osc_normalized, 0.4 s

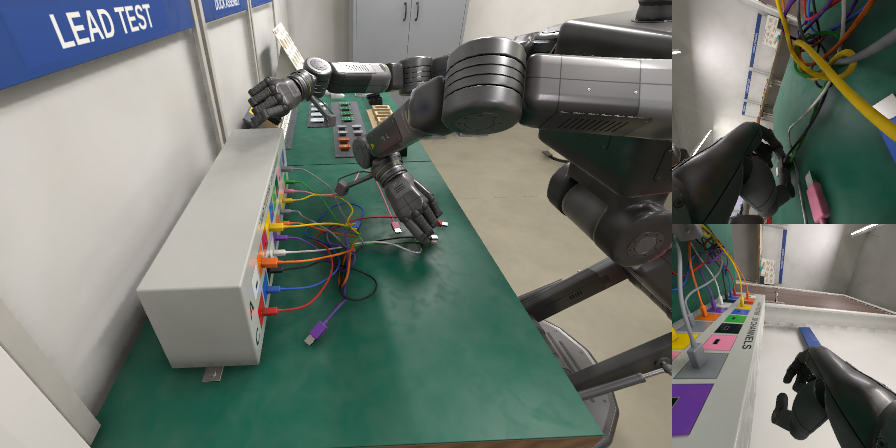R 728 -100 194, 84 34 -42, -17 91 38, 6, tips 17 32 106, 18 62 108, 6 43 74, -10 40 66, -21 39 59. L 375 76 9, -57 22 -79, -3 -97 -25, 4, tips 16 -33 106, 19 -60 109, 6 -45 63, -10 -43 56, -22 -42 51. Base. Camera 572 622 431, -2 -83 -56, -100 4 -2

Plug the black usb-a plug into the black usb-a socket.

[0.000, 0.000, 0.000, 0.000, 0.000, 0.000, 0.87, 0.000, 0.000, 0.000, 0.000, 0.000, 0.000, 0.000, 0.000, 0.000, 0.000, 0.000, 0.000, 0.000, 0.000, 0.000, 0.003, 0.003, 0.001, 0.000, 0.000, 0.000, 1.00, 0.006, 0.005, -0.001, 0.000, 0.004, -0.004, 0.000, 0.000, 0.000, 0.000, 0.000, 0.000, 0.000, 0.000, 0.000, 0.000, 0.000, 0.000]
